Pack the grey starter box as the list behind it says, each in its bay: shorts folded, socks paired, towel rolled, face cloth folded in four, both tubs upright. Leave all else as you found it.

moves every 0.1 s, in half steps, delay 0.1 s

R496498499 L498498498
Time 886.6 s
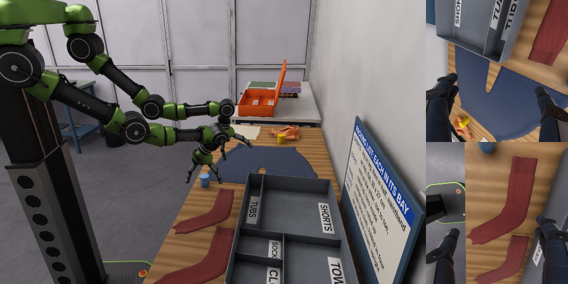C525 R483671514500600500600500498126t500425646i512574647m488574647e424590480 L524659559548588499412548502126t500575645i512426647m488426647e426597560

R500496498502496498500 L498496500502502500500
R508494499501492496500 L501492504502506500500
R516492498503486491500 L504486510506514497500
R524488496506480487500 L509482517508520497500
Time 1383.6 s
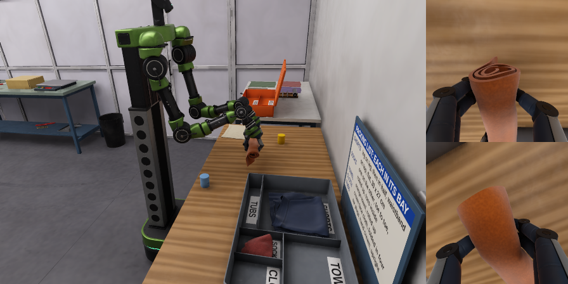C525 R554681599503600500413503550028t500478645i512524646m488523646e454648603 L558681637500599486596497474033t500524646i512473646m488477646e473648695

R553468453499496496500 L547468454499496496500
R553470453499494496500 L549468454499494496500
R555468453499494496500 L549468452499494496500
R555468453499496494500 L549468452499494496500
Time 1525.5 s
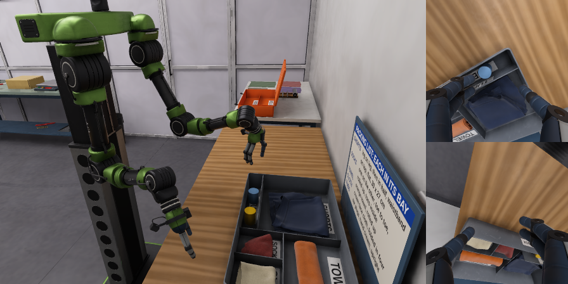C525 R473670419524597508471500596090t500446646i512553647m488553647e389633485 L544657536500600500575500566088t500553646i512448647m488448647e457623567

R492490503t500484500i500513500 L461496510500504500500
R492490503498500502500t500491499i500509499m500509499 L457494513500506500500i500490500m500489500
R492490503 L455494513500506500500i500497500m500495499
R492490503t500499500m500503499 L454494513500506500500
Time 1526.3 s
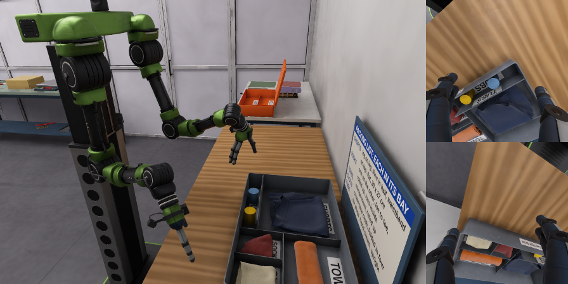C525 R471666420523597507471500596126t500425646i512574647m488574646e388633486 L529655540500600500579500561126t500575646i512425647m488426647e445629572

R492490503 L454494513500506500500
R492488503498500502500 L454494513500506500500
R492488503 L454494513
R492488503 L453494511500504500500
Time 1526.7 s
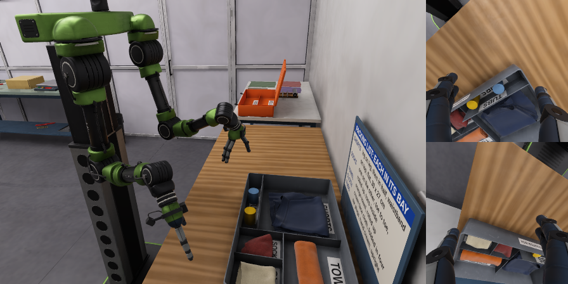C525 R470665420522597507471500596126t500425646i512574647m488574646e388633486 L521654542500600500581500559126t500575646i512425647m488426647e439631576

R492490501 L455492511500506500500
R492490501500500502500 L455494511500506500500
R492490503 L455494513500506502500
R492490503 L455494511500506502500
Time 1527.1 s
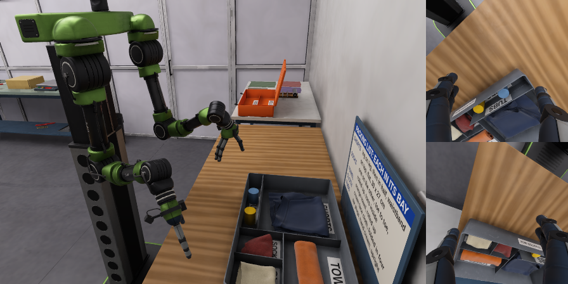C525 R469663420521598506471500596126t500425646i512574647m488574646e388633486 L513653543500600500583500556126t500575646i512425647m488426647e433632579

R492490503 L457494511
R492490503498500502500 L461494510500504500500
R494492503 L467496509
R494494503 L475496508500504500500
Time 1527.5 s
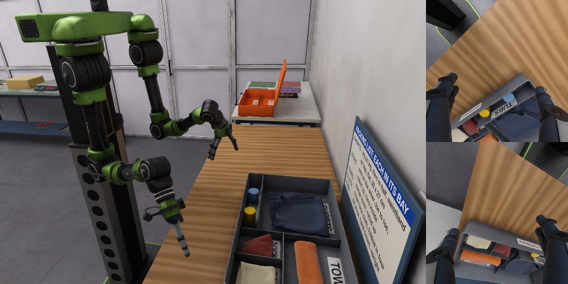C525 R468662420520598506471500596126t500425646i512574647m488574646e388633486 L506652545500600500584500554126t500575646i512425647m488426647e428633583

L485498504
hold
hold
hold
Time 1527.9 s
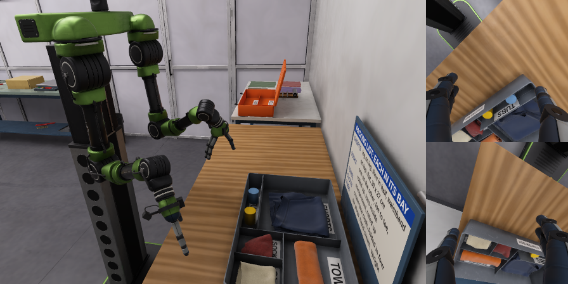C525 R467661420520598506471500596126t500425646i512574647m488574646e387633486 L504652546500600500585500552126t500575646i512425647m488426647e426633584

hold
hold
hold
hold
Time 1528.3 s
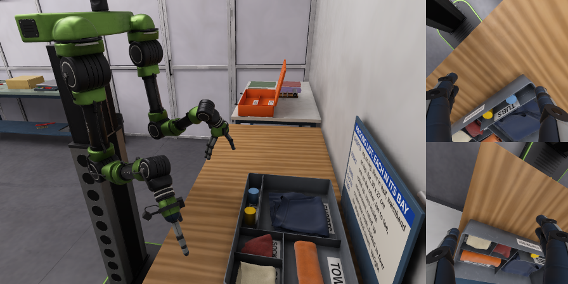C525 R467661420520598506471500596126t500425646i512574647m488574646e387633486 L504652546500600500585500552126t500575646i512425647m488426647e426633584

hold
hold
hold
hold
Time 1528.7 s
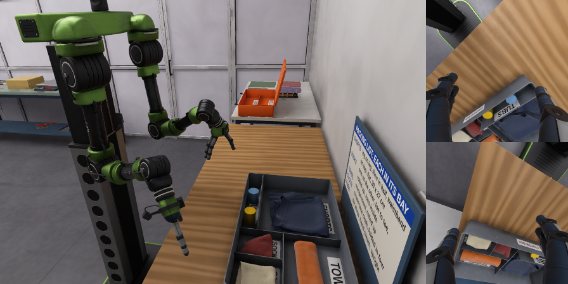C525 R467661420520598506471500596126t500425646i512574647m488574646e387633486 L504652546500600500585500552126t500575646i512425647m488426647e426633584

done
